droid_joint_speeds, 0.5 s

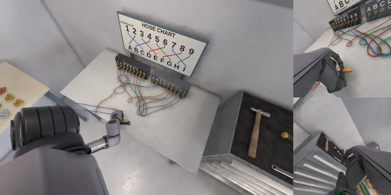R joints -25 15 140 0 -50 0, 406 -311 296, 48 -15 -87, 87 20 45, 12, tips 16 27 109, 23 66 110, 5 44 74, -11 40 66, -27 37 59. L joints -41 6 105 -38 -56 101, 188 388 32, 12 -3 -99, -26 -97 0, 0, tips 15 -34 108, 22 -54 109, 5 -43 64, -12 -41 57, -27 -39 52. Torso joints 601. Base. Head 59 62. Camera 193 55 896, 24 40 -88, 86 -51 0

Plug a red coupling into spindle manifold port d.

[0.00, 0.00, 0.00, 0.00, 0.00, 0.00, 0.87, 0.000, 0.000, 0.000, 0.000, 0.000, 0.000, 0.000, 0.000, 0.000, 0.000, 0.000, 0.000, 0.000, 0.000, 0.000, -0.01, 0.10, 0.56, 0.23, -0.47, -0.30, 1.00, 0.000, 0.000, 0.000, 0.000, 0.000, 0.000, 0.000, -0.002, -0.003, 0.000, -0.003, -0.003, 0.000, -0.002, -0.001, 0.000, 0.000, 0.000, 0.000, 0.00, 0.00]
